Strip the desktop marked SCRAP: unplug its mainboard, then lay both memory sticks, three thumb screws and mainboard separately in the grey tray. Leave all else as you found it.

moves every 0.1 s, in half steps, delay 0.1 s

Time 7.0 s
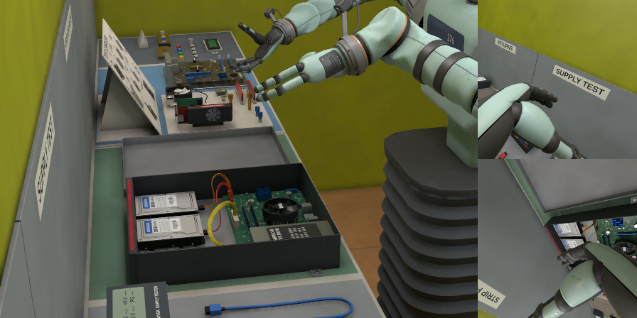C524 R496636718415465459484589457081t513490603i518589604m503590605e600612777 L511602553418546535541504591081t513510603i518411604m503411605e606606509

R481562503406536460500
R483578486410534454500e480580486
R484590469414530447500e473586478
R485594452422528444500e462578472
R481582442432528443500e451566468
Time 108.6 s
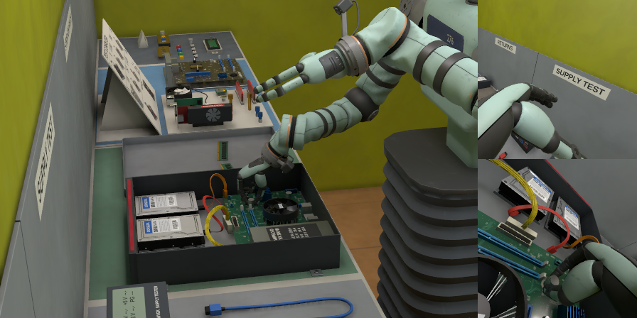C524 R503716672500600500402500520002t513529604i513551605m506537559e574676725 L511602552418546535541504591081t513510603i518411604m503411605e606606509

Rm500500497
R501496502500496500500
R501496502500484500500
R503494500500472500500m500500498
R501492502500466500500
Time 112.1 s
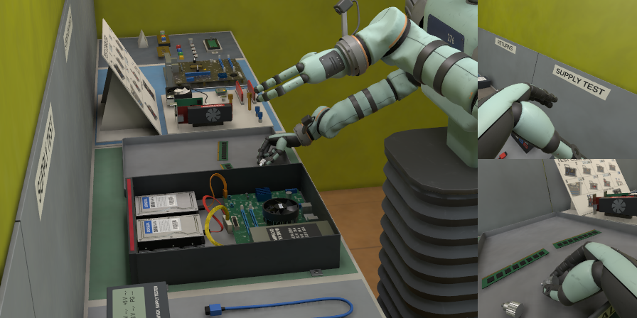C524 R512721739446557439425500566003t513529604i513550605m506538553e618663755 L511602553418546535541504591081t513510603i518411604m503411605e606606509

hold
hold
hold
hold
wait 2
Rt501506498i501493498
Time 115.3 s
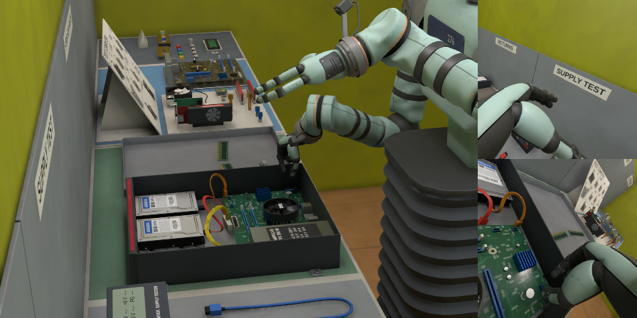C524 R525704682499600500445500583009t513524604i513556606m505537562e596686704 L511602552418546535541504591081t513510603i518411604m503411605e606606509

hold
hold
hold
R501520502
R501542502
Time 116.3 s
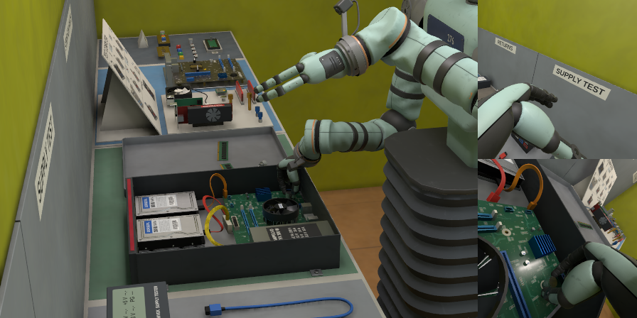C524 R525716682500600500445500583009t513524604i513556606m505537562e595685710 L511602552418546535541504591081t513510603i518411604m503411605e606606509

hold
hold
hold
R488498495
R478498490
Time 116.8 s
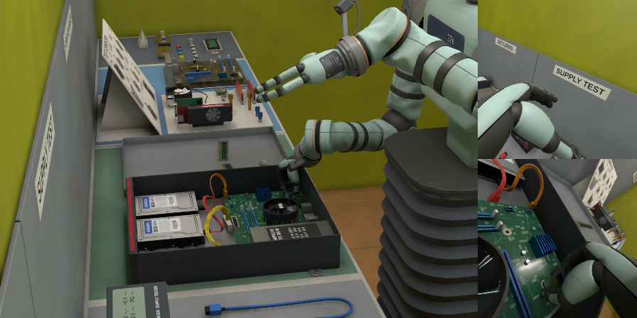C524 R524716681500600500445500583009t513524604i513556606m505537562e593685709 L511602552418545535541504591081t513510603i518411604m503411605e606606509

R480496502
R489496518
R516498531
R542498533
R546498505t496500500e536504508
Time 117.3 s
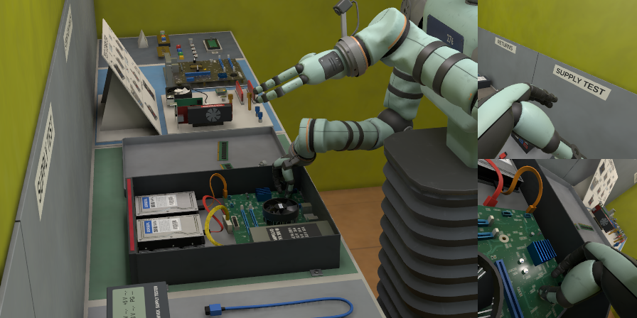C524 R525715684500600499445500583014t521520605i513556606m505537562e595685712 L511602552418546535541504591081t513510603i518411604m503411605e606606509

R537498476t491504500e519504486
R498498462
R464500468t499501500
R455498497
R467498529i501492499
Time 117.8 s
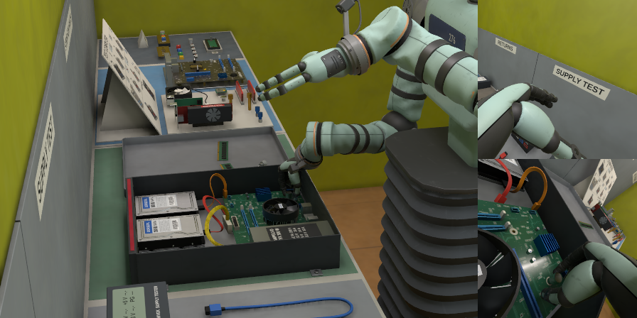C524 R524716678500600500445500583012t512523605i512559606m505537562e594685707 L512602553418545535541504591081t513510603i518411604m503411605e606606509

R504496541i500497500
R539496535i500499500
R548496506e536504511
R537498476t493505499e519504486
R498498462t498502499
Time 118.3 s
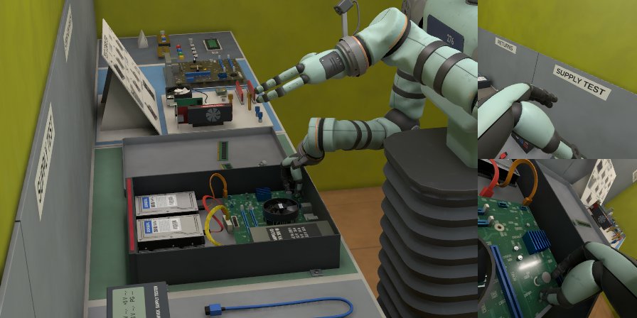C524 R528715683500600500445500583011t513522605i513555606m505537562e597685712 L511602552418545535541504591081t513510603i518411604m503411605e606606509

R464498468
R453498498t501500500
R466498527i501492498
R504498541i500498499
R542496535e536502538
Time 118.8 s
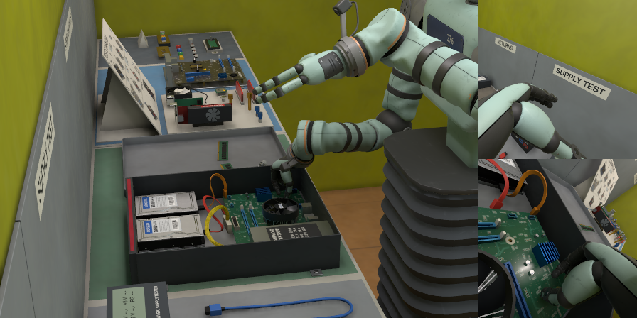C524 R521716682500600500445500583010t513523604i513555605m505537562e592685709 L510602552418546535541504591081t513510603i518411604m503411605e606606509

R549496505t497501500
R536498477t493505499
R497498460
R463500466t500501500
R453498498
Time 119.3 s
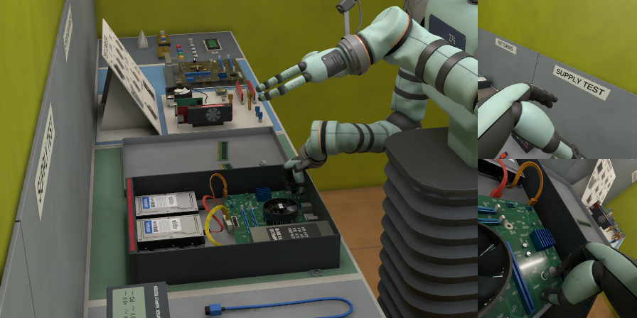C524 R526715679500600500445500584013t512524604i512562606m505537562e595685706 L512602553418545535541504591081t513510603i518411604m503411605e606606509

R465498530i501492499e474492531
R504498541i500497500
R540496534i500499500
R549496505
R537498476t492504499
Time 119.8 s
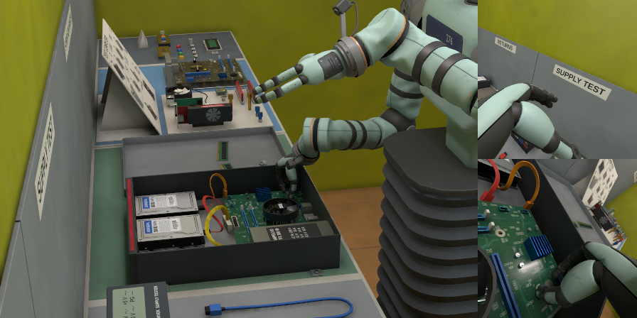C524 R527715684500600500445500583012t515521605i513555605m505537562e597685712 L511602552418545535541504591081t513510603i518411604m503411605e606606509

R498498462
R462498469t499501499e458498473
R453498498
R466498527t501500500i502492499
R504496541i501497500
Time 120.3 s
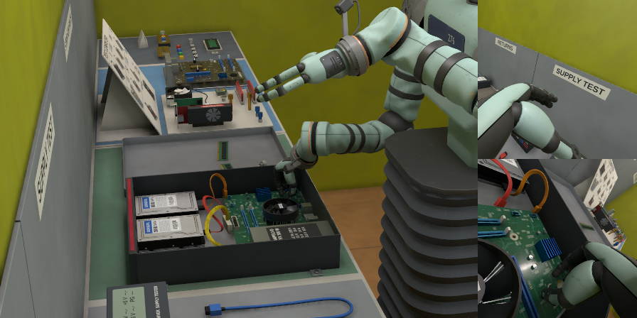C524 R522716680500600500445500584010t512524604i512556605m505537562e592685707 L511602552418546535541504591081t513510603i518411604m503411605e606606509

R542496535i500499500
R549496505
R537498476t493505499e518504484
R497500463i500501500
R460500469
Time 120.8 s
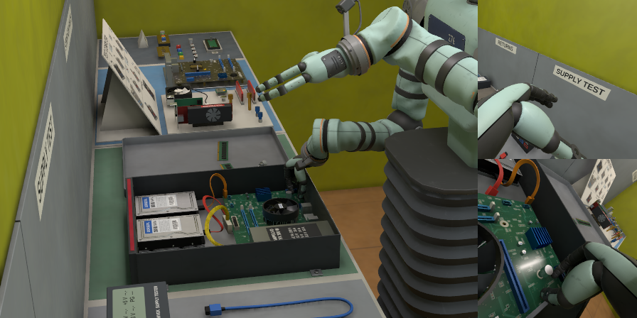C524 R529716680500600500445500583011t512523604i512557606m505537562e597686709 L512602553418545535541504591081t513510603i518411604m503411605e606606509

R452498497t501500500
R467498529t501500500i501493499
R506496543
R542496535i500499500e536502535
R549496505t497501500e535504509
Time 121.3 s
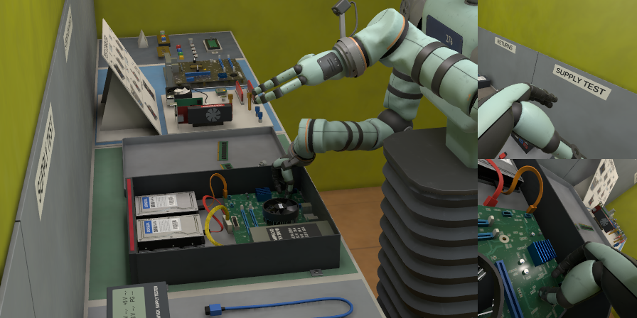C524 R523716684500600500445500583012t519521605i513555605m505537562e593685711 L510602552418546535541504591081t513510603i518411604m503411605e606606509

R537498476t492505499e523504480
R497498460e488502465
R462498469t499501500
R453498498
R466498527i501493499
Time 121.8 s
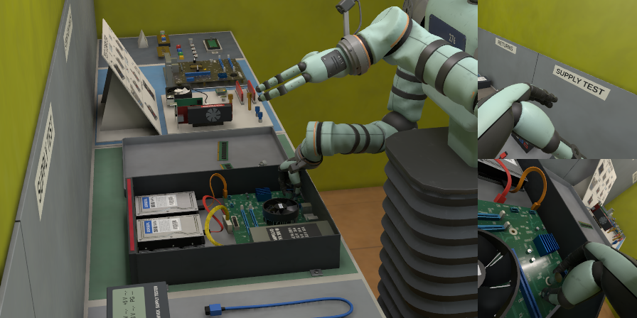C524 R523716679500600500445500584011t512524604i513557606m505537562e592685707 L511602553418546535541504591081t513510603i518411604m503411605e606606509

R504498541
R542496535i500499500
R549496505e536504511
R537498476t492505499
R498498462t498502499
